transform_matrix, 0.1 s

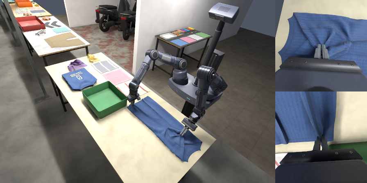R 589 -254 35, 0 0 -100, 100 0 0, 5. L 475 243 45, 59 0 -81, 0 -100 0, 4. Base. Camera 1254 502 1045, -53 -56 -64, -77 64 8
right matrix: 0.001 1.000 0.001 0.589 1.000 -0.001 0.000 -0.254 0.000 0.001 -1.000 0.035; gripper: 0.005
left matrix: 0.809 -0.004 0.588 0.475 -0.004 -1.000 -0.001 0.243 0.588 -0.002 -0.809 0.045; gripper: 0.004
base: 0.000 0.000 0.000

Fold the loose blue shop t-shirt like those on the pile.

right matrix: 0.002 1.000 0.001 0.590 1.000 -0.002 0.000 -0.254 0.000 0.001 -1.000 0.035; gripper: 0.045
left matrix: 0.809 -0.003 0.588 0.474 -0.004 -1.000 0.000 0.242 0.588 -0.003 -0.809 0.044; gripper: 0.044
